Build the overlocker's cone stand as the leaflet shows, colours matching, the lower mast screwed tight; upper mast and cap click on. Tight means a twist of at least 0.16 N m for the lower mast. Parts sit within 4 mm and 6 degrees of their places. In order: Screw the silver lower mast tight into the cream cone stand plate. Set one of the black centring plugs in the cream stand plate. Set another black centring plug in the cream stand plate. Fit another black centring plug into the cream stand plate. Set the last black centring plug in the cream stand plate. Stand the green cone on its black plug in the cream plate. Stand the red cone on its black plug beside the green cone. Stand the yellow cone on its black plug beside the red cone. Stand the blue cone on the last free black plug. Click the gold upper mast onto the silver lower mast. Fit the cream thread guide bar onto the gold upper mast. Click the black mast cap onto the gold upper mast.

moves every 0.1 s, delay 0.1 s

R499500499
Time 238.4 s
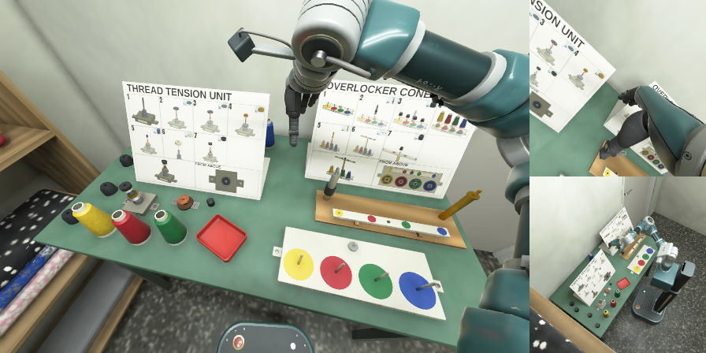C549 R513560346500600500505500600096t515488623i521606624m504606625r487607622l472604602e590535301 E503549

hold
Ri501500500r500489501l500498501
R499499499i502500500m501500500r500458494l502476507
Rm502500500r502436467l506446496
Rm502500500r503449447l507439468
Ri501500500r502476456l504462454
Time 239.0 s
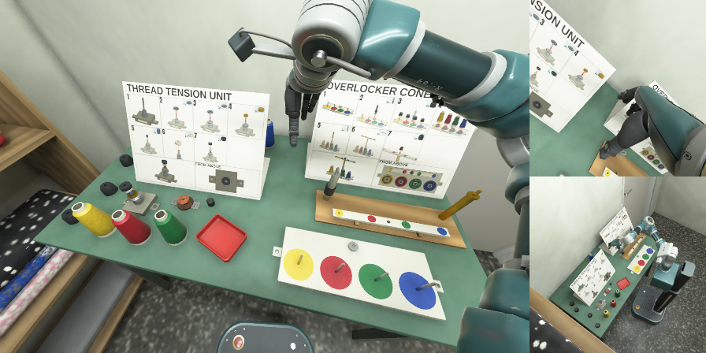C549 R513560346500600500505500600096t515488623i523605624m505606625r488551603l476564606e590535301 E503549

Rl502488463
Rl500500483
Rr500501495l501500494
Rr500500498 B495501497
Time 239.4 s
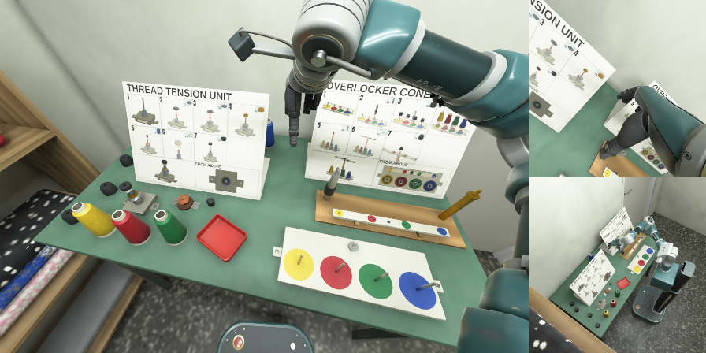C549 R513560346500600500505500600096t515488623i524605624m506606625r490539570l478539561e590535301 E503549

Rr500500498 B484505490
Rr500500499 B469511481
B456516473
B448518469
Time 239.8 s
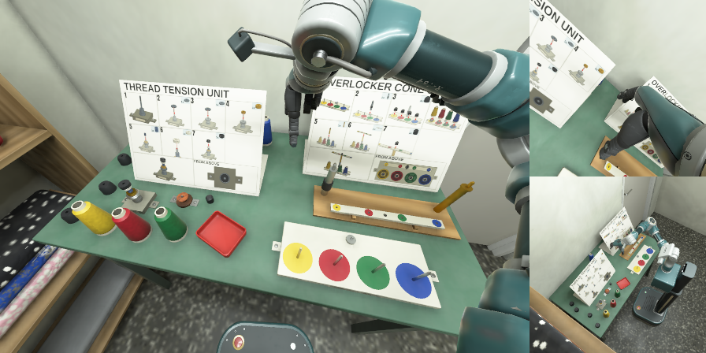C549 R513560345499600500505500600096t515488623i524605624m506606625r490540567l479539559e589534296 E503549

Rr500500499 B448518469
B454515473
B466511479
B481507488
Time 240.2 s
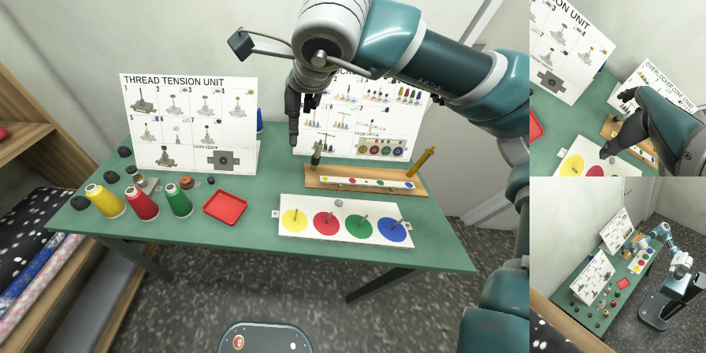C549 R513560347500600501505499600096t515488623i524605624m506606625r490540566l479539559e590535300 E503549

hold
hold
hold
hold
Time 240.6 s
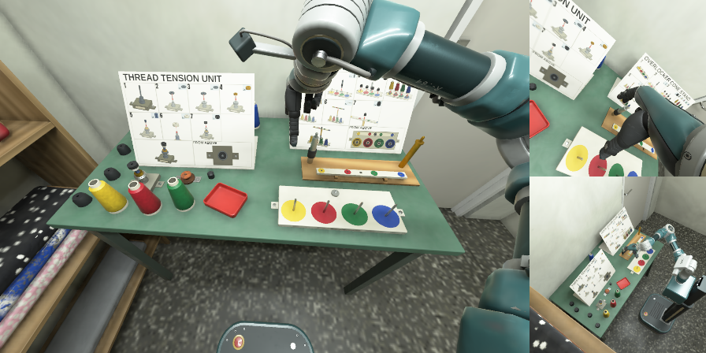C549 R513560347500600500505500600096t515488623i524605624m506606625r490540566l479539559e590535301 E503549

hold
hold
hold
hold
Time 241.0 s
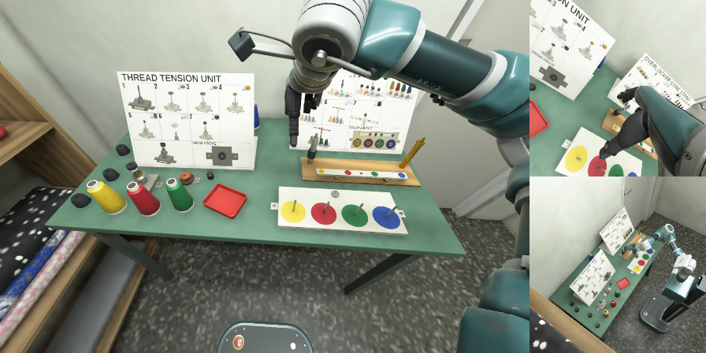C549 R513560346500600500505500600096t515488623i524605624m506606625r490540566l479539559e590535301 E503549

R508502511500498500500t500502501i500495501m500498500
R517505523500496500500t500507501i500489501m500492500
R526508533500494500500t500511501i500486501m500488500
R530509539500492500500t500512501i500488500m500488500
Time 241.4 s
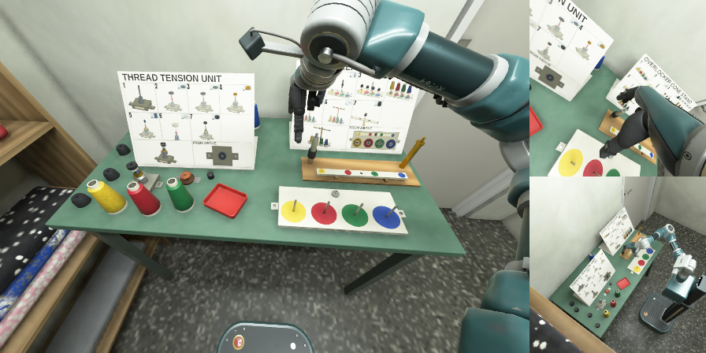C549 R518562353500600500500500600092t515492624i524597626m506601625r490540566l479539559e594539299 E503549

R531511542500491500500t500512500i500489500m500488500
R531514542501490500500t500512500i500489500m500488500
R528522538501490500500t500512500i500489500m500488500
R524528532501492500500t500512500i500490500m500488500
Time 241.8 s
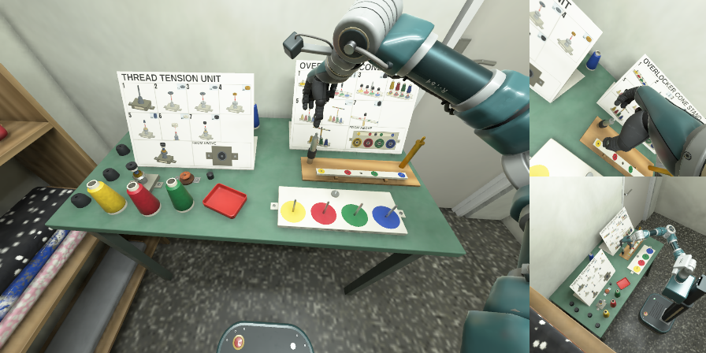C549 R532567372500600500486500599061t515507624i524582626m506586625r490540566l479539559e597545297 E503549

R515530521501495499500t500510500i500495500m500495500
R507527510501497499500t500503500i500497500m500495500
R501516502t500503500m500497500
Ri500497500
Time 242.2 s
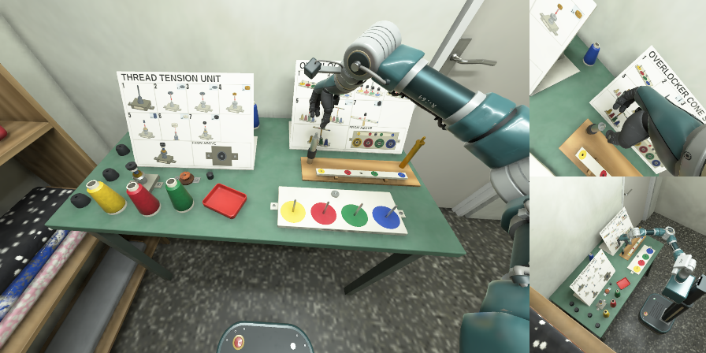C549 R538579380500600500479500598044t515517625i524575626m506577625r490540566l479539559e598551296 E503549

Rt500509499i500495499m500495499r500501498l500501498
Rt500502500i500499500m500499500r500501500l500501500
Rt500499500i500502500l500500501
Rr500500501
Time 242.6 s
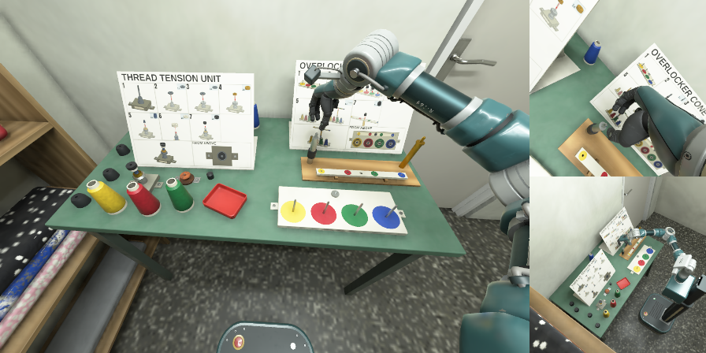C549 R538580380500600500479500598035t515522624i524572625m506573625r490541566l479540559e598551297 E503549

Rt500498500
R498499499
hold
hold
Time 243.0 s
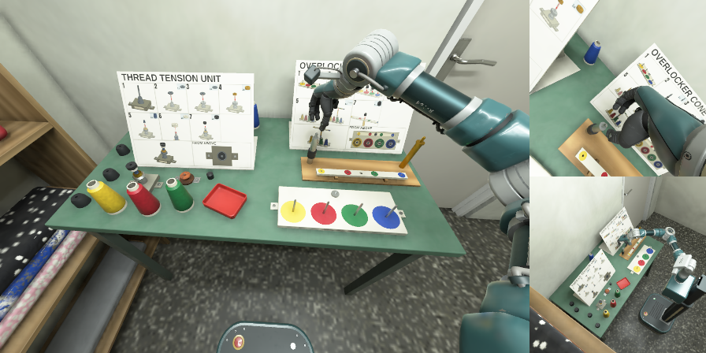C549 R537580380500600500479500598040t515519624i524574625m506574625r490540567l479539560e598551297 E503549

R499499499
hold
R500506499
R501519499500500501500
R502530499
R501536498
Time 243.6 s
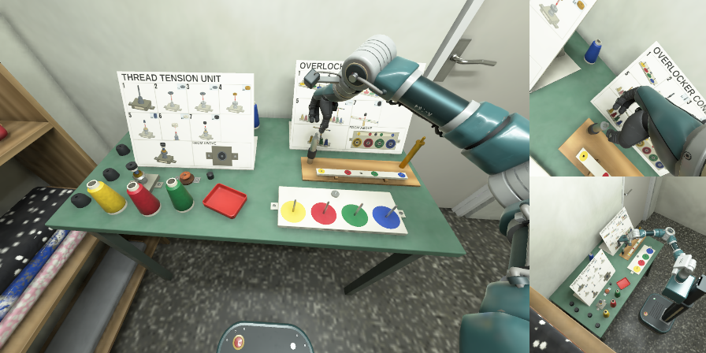C549 R538585380499600500480500598040t515519624i524574625m506574625r490540567l479539560e599554296 E503549

R499538498
R499538499
R499534499t500502500i500499500m500499500
R499528498t500507499i500497499m500497499r500500498l500500499
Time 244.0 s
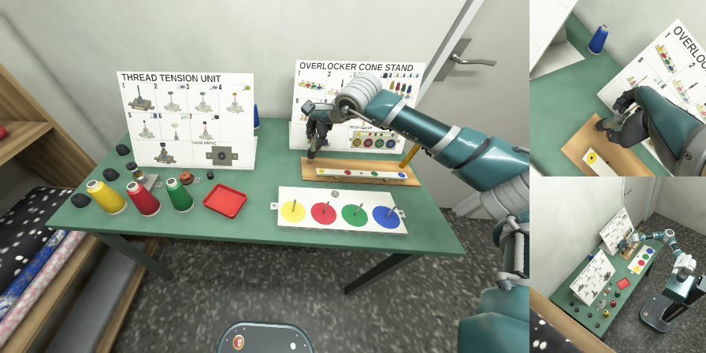C549 R538601380499600500479500598040t515519624i524574625m506574625r490540567l479539560e600561294 E503549

R499519498t500505500i500495500m500495500r500500499l501500500
R499510499t500504500m500495500
R499503500t500503500i500496500m500496500r500500501
R499502499t500499500i500495500m500495500
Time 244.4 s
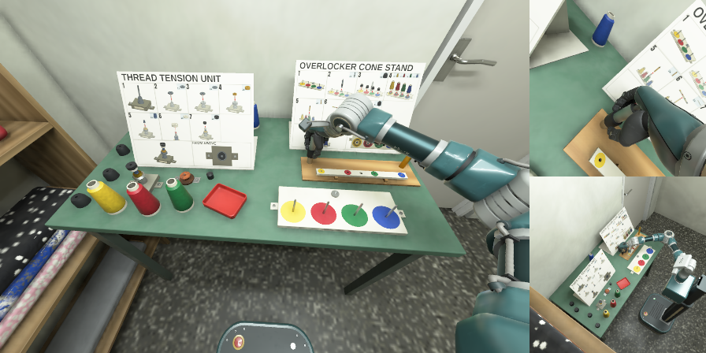C549 R538608380499600500480500598030t515524624i524570625m506569625r490540566l479539560e600564294 E503549

R499503499i500495500m500495500
R499502499i500496500
Rt500499500i500495500m500495500
Ri500495500m500495500
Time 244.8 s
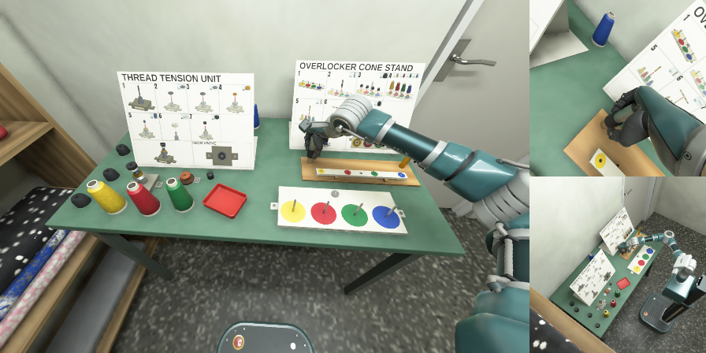C549 R538609380499600500480499598026t515523624i524564625m506564625r490540566l479539560e600564294 E503549

Ri500499500
R499501499i500501500m500495500
Rm500495500
Rm500495500
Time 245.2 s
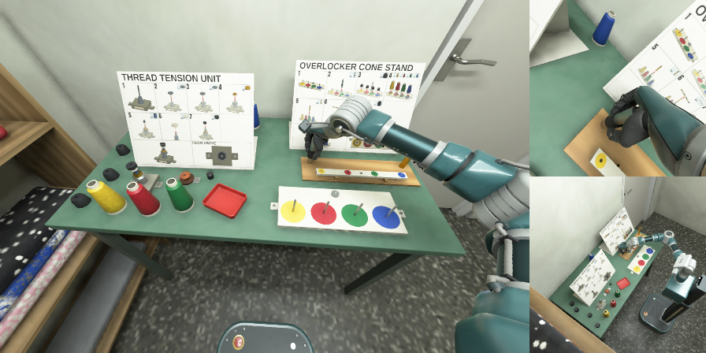C549 R538609380499600500480500598024t515522624i524563626m506558625r490540566l479539560e600564294 E503549

Rt500505499i500498499m500500499
Rt501510498i499495499m500498498r500500498l500500498
Rt501514497i499494498m500496497r500500497l500500497
hold
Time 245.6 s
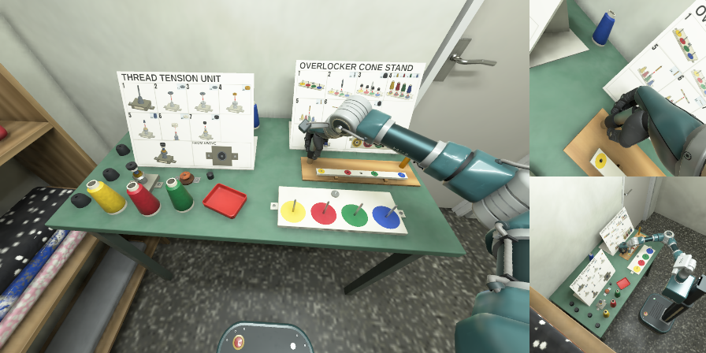C549 R538609380499600500480500598021t515523624i524562625m506558625r490540565l479539559e600564294 E503549

R499493499t500508499i500497499m500496498r500500497l501500497
R499481499500499500500r500500497
R501469494500497500500l501501498
R505461485500495500500r500500497l500500498
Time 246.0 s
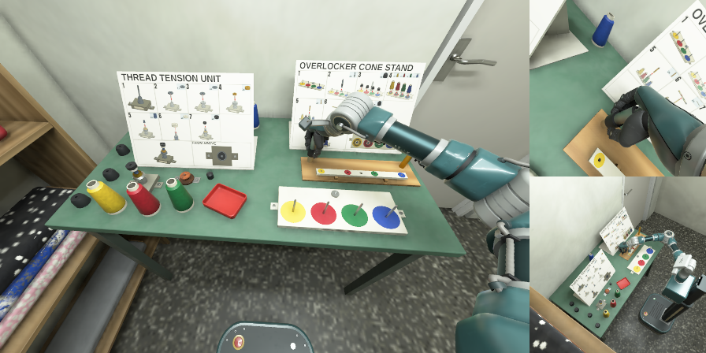C549 R538604379499600500478500598021t515524624i524562625m506558625r490540562l479539555e601561293 E503549

R509463472500494500500t500509498i499496499l500500498
R514471460500492500500t501510498m500495498r500501497l500500498
R516482453500491500500t501511498i499495499l500501498
R518491450500491500500r500501498
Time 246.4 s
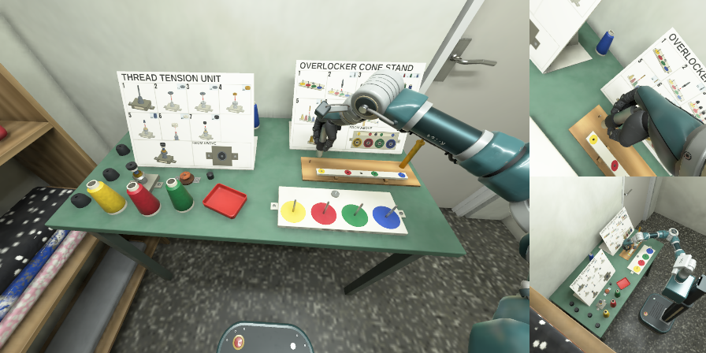C549 R543591366499600501469499595021t515524624i524562625m506558625r490541559l479540553e610557282 E503549

R517502450499491500500l500501499e525496455
R515513453499492500500m499494497r499501498l500501499
R511521464499493500500
R506525479
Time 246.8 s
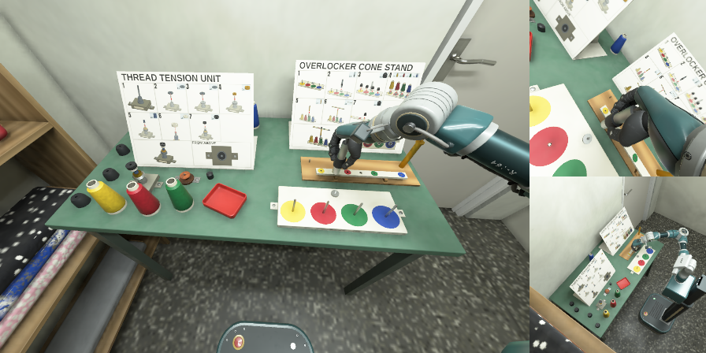C549 R551593346500600501457499590021t515524624i524561625m506558625r490542557l478541551e619557264 E503549

R502520491499498500500
R500510497
hold
hold
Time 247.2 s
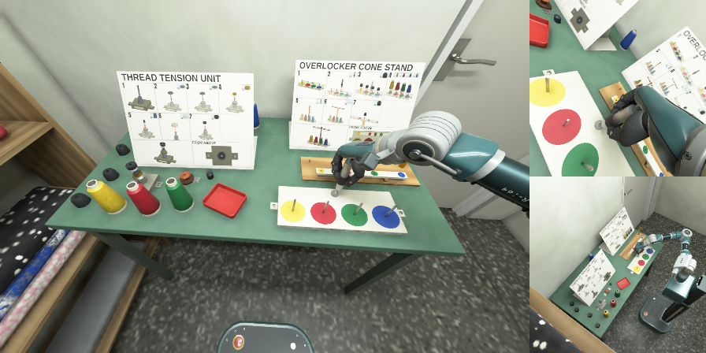C549 R552600343500600500454500589020t515524624i524561625m506558625r490542556l478541551e620558261 E503549

hold
R498502499499500502500
R498505500498500504500
R498507500497500504500
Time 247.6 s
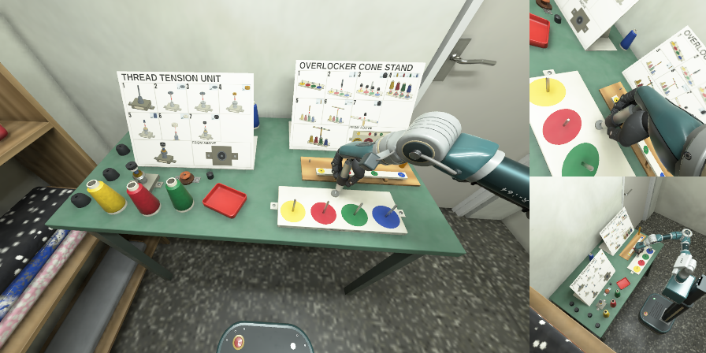C549 R552601343498600499454500589020t515524624i524561625m506558625r490542556l478541551e620558261 E503549

R498508499498500503500
R498509499
R499509499m500495498r500501500l500501500
R499505499
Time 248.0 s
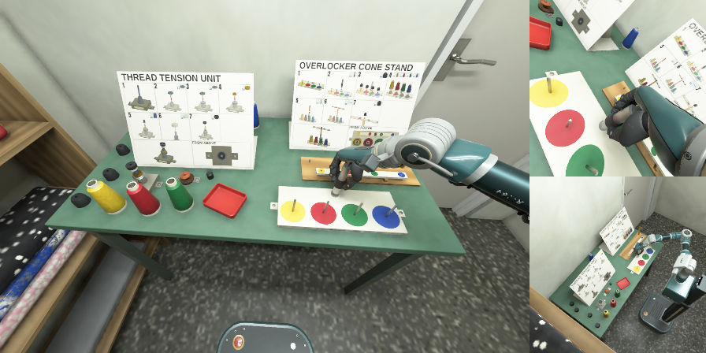C549 R551605343494600497454500589020t515524624i524561625m506558625r490542556l478541551e620559261 E503549

hold
hold
R499502498500515500500t500513497i499494498
R500501497500530500500t500514497m500494498
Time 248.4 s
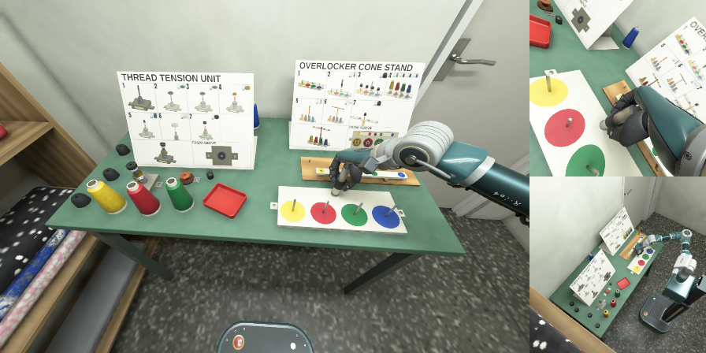C549 R551605343494600497462500592020t514524624i524561625m506558625r490543556l478542551e620559261 E503549

R501501496500541500500t501514497
R501501496500547500500
R500501496500552500500i499493498
R500501495500556500500t503513497
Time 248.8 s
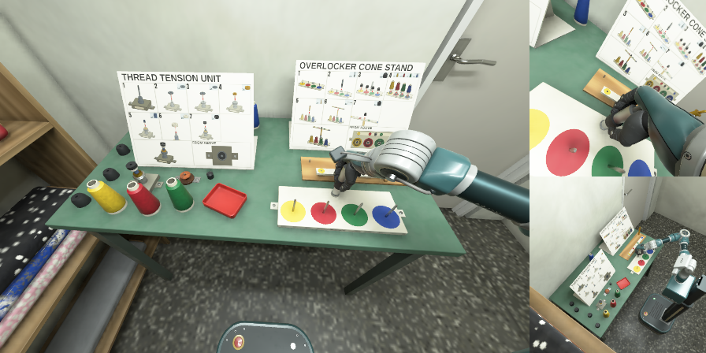C549 R552605342492600502527500596020t514525624i524561625m506558625r490543556l478542551e617561269 E503549

R499501495500559499500
R498501495499560499500e467497554
R497501495499559499500e467477549
R497501495499556499500
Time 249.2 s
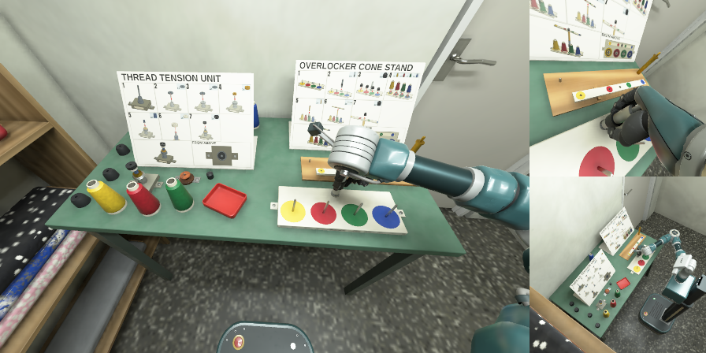C549 R552605341495600507591502541020t515525624i524562625m506558625r490543556l478542551e605559289 E503549

R497500495499556499500
R496500496499558499500e468456527
R496500497499559499500e468458521
R496500498499560499500e471460514
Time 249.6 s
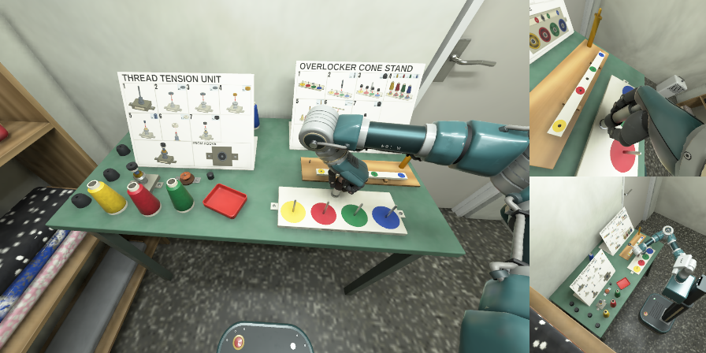C549 R552605340502600508591502459018t515526624i525562625m506556625r490543556l478542551e592541301 E503549

R496499499499560500500e478472509
R496499499499560500500e492494504
R497499500500559500500e503507500
R497499500500559500500
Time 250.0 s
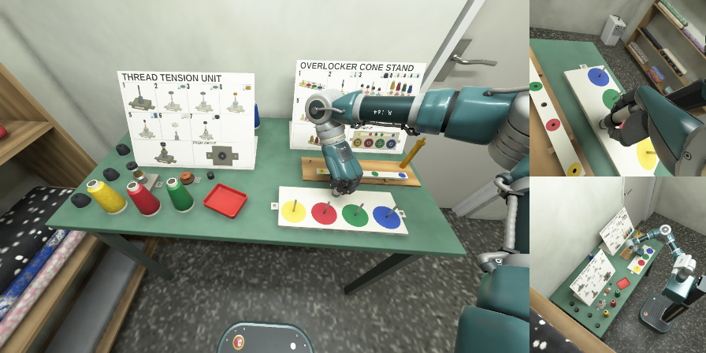C549 R550605340506600503526501403018t514525624i524561625m506556625r490543556l478542551e587535303 E503549

R497500500500559500500
R498500501500559500500
R499499501500559501500t504514497i498493497m500497498
R499499501500560501500
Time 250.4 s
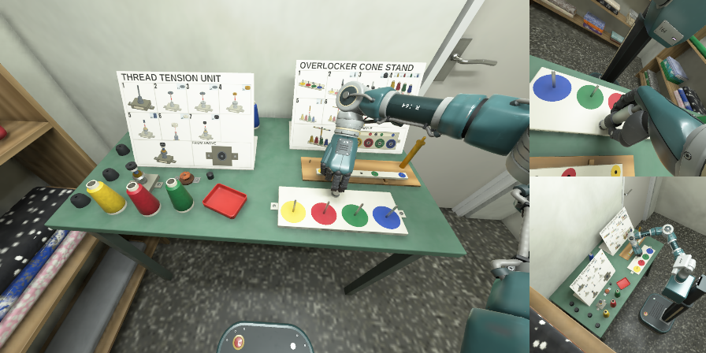C549 R549605341506600497442501419018t513525624i524560625m506556625r490543556l478542551e596539296 E503549

R500499500500560500500
R501499500500559500500t506514497
R501499500500559501500
R501500499500559501500e527497455
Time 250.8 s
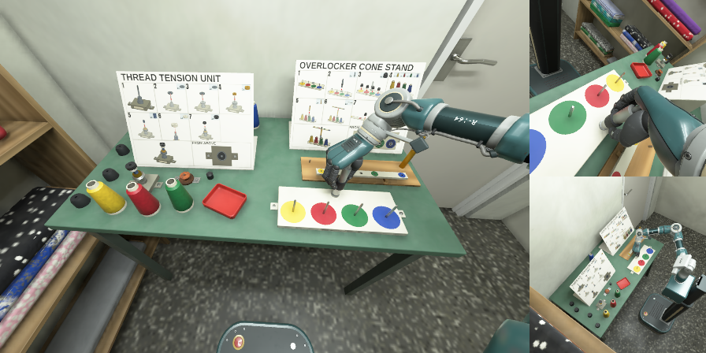C549 R550605342501600493400501494018t513525624i524561625m506556624r490543556l478542551e610540280 E503549

R501499498500555500500
R500499497500546500500e516503467
R499499497501533501500t504507499i499496499m500497499
R498499497501518501500t500501500i500499500m500499500
